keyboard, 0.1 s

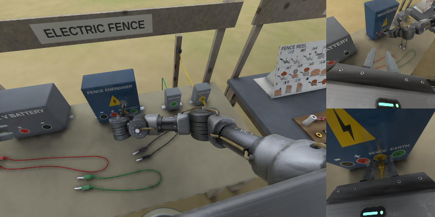R -202 622 475, -19 61 77, 97 0 24, 30. L -461 383 228, 51 58 64, 79 0 -62, 30. Base. Camera 680, 0 77 64, 100 0 0

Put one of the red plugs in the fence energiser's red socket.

R> d2 r10 s8 L> a5 f5 w2 q2
